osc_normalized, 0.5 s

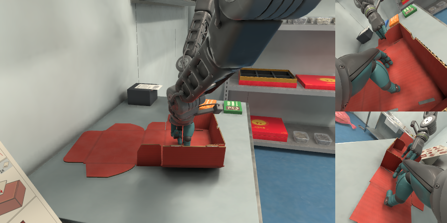R 36 -175 870, 0 10 -99, 1 99 10, 27, tips 16 17 106, 16 76 107, 6 44 74, -10 40 66. L 71 32 875, 0 0 -100, -10 100 0, 69, tips 15 -4 124, 24 -90 126, 7 -84 125, -10 -40 65. Base. Camera 106 733 1254, 2 -94 -35, -100 -2 0

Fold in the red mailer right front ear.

[-0.140, 0.318, 0.002, 0.000, 0.000, 0.000, 0.42, 0.000, 0.000, 0.000, 0.000, 0.000, 0.000, 0.000, 0.000, 0.000, 0.000, 0.000, 0.000, 0.000, 0.000, 0.000, 0.000, 0.000, 0.000, -0.05, 0.001, -0.001, 0.000, -0.002, 0.012, -0.001, -0.001, -0.002, -0.002, 0.000, 0.000, -0.025, 0.000, 0.000, 0.000]
